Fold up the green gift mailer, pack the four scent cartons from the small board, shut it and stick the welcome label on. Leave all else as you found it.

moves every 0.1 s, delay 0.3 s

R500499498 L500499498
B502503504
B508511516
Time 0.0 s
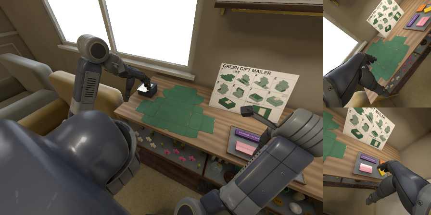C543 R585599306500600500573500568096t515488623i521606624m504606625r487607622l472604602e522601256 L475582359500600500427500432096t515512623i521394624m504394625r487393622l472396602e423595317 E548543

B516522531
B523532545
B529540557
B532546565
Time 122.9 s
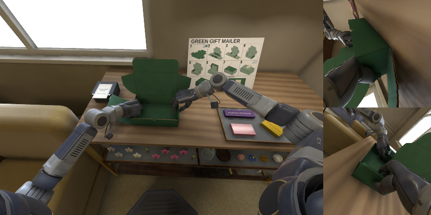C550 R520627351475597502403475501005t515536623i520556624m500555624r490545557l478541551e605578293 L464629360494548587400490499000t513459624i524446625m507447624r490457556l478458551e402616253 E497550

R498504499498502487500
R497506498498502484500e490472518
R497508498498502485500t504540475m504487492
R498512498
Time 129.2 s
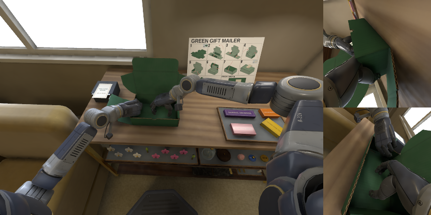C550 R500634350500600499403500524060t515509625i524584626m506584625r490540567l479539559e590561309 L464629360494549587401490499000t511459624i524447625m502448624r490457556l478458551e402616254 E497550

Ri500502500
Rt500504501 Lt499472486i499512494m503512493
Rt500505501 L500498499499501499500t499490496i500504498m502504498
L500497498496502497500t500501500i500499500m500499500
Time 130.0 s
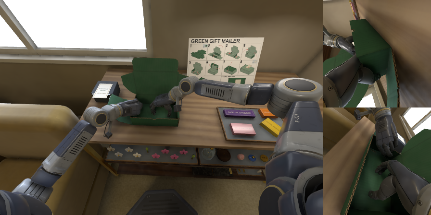C550 R499634351500600500403500525062t515507624i524583625m506584625r490540567l479539559e589562310 L464629361496552585400492500000t511461624i522446625m502447625r490457556l478458551e401615256 E497550

Rt500508500 L499475484488501495500t503519500i501481501m501480501r500503504l500501503
L497468480485500494500t503520500i501481500m503479501r500502506l501502506e485479509
Ri499503500 L491465481482499493500t502513500m503488500l501501504e483475510
Rt500509500 L483465485480497491500i501495500m504496500l500500503e484475510
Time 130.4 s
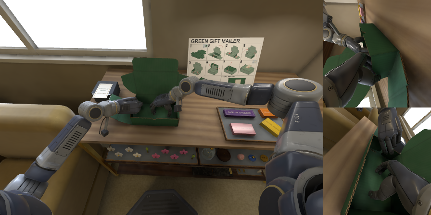C550 R499634352500600500403499525062t515507624i524584625m506584625r490540567l479539559e589562310 L464624357502562578400498504011t511466624i522440625m501440625r490458557l478458551e398611259 E497550

Rt500509501m500500502 L471467493477494488500t501502500i501499500r500500502l500500502e485477508
L460470500475492485500m502500500r500500502e487479506
L453484505477492483500r500500502e492488499
Rt499507500i501500500m500500501 L450500508481493483500r500500502l500500501e497498495
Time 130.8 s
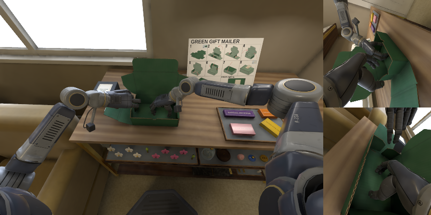C550 R499635352500600501403499524062t515507624i524584625m506585625r490540567l479539559e589563310 L461611348509579560400510501049t514485625i523421626m505421626r490460563l478460557e391602263 E497550

Rt500509500i500496500m500497500r500500498 L449515510485494484500e501505494
Rt500516499i500492500m499494499r500500497l501500498 L449523511488494484500e503507497
Rt501522498i499489500m499491499r500500497 L448526512489494484500l501501501e503504502
Rt501522498i499490500r500500497l501500497 L452525511489494486500e502498508
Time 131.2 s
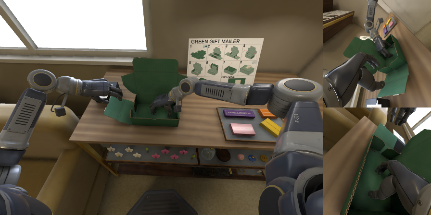C550 R499635352500600501403500525063t515507625i523586625m507584625r490540567l479539559e589562310 L442604348525591534406531484050t515486624i524421626m506421626r490460565l478460558e388597263 E497550

Rt500519499i499490500m500498500r500500497 L471516507493496492500
Rt500513499i500493500m500502500r500500497l501500497 L491506503
Rt500509500i500495500m500504501r500500497
Rt500506500i500496500m500504501r500500497l500500498
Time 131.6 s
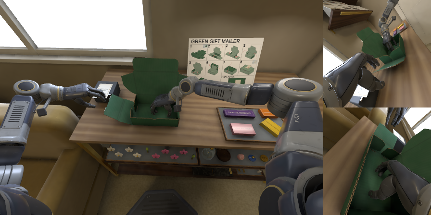C550 R500634352500600500403500525057t515509624i524586625m506576624r490540563l479539557e590562310 L421614352544587521418549469050t515486624i524421626m506421626r490460566l479461560e389598264 E497550

Rt500504500i500497500m500504501r500501498l500501499 L501500500500500500500
Rt500503500i500498500
Rt500502500m500504500r499501501l500501501 L502508501500500498500
Rt500501500i500499500r499501503l500500502 L505523501502499494500
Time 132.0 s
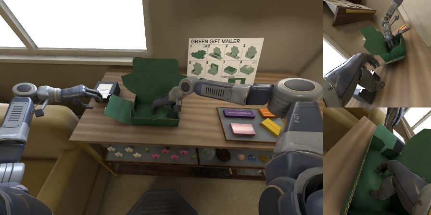C550 R499634352500600500403500525056t515511624i524584625m506579625r491540560l479539554e589562310 L418616352546587520420550467050t515486624i524421626m506421626r490460566l479461560e389598265 E497550

Rr500500503l500500503 L511526500503499491500
Rm500503501r500500503 L518515499503500492500
Rt500501501 L521500500502502494500
Rl500499501 L520488501502504495500
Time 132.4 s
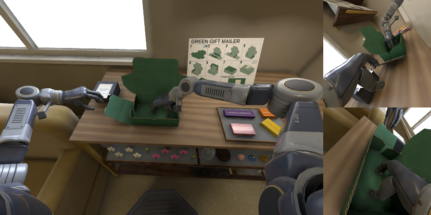C550 R499635352500600500403500525057t515510624i524584625m506581624r490541560l479540554e589562310 L419620352550584521422554467050t515486624i524421626m506421626r490460566l479461560e391601264 E497550

Rr500500501l500499501 L522480502502507495500i500499500e500494511
L530475503501511496500
Rr500500501 L536476503501515497500
Rl501500501 L540482504500517498500
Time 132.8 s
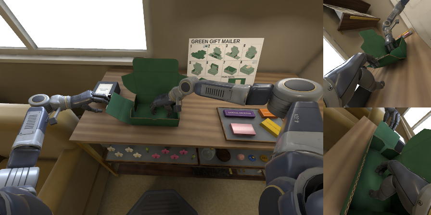C550 R499635352500600500403500525058t515510624i524584625m506582625r490541563l479540557e590562310 L427621352559578523428563472050t515486624i524421626m506421626r490460566l479461560e395606264 E497550

L539491505500518499500
L537499505500518500500
L534504503500514500500e515489526
L531505501
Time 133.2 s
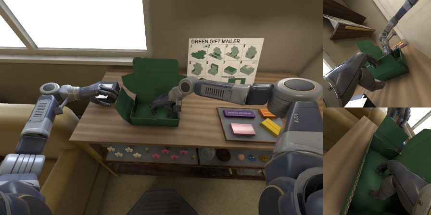C550 R499635352500600500403500525058t516510624i524584625m506581625r490541564l479539558e589562310 L442612353566574510427567488050t515486624i524421626m506421626r490460566l479461560e397601274 E497550

L527507500
L524510499i500499500
L520512499
L517514500
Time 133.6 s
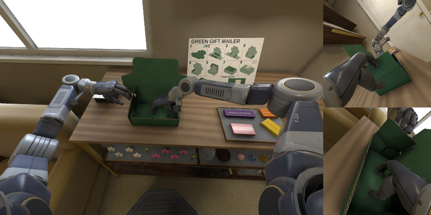C550 R499635351500600500403500525058t516510624i524584625m506581625r490541564l479539558e589562310 L457612354567574497426567503050t515486624i524421625m507421626r490460566l479461560e403597285 E497550

L513511501500500504500m500498500
L509506501500500511500
L506502500501500515500i500501500m500497501e492488504
L506502500501500516500
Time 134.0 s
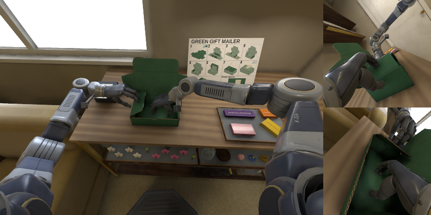C550 R499635352500600500403500525058t516510624i524584625m506581625r490541564l479539558e589562310 L465617354567574498426567502049t515486624i524420625m506423625r490460566l479461560e407601284 E497550

L505501500500500513500
Lt500499500
L501501500500500502500
hold
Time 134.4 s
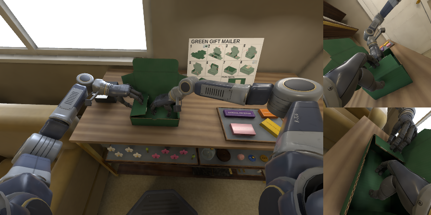C550 R499635352500600500403500525058t516510624i524584625m506581625r490541564l479539558e589562310 L468619354552585498415552503051t515486625i524421625m506420625r490460566l479461560e404597286 E497550

hold
L499501501500500497500i500506500m500506500
L496501501500500494500i500512500m500512500
L494502500499500493500m500513500
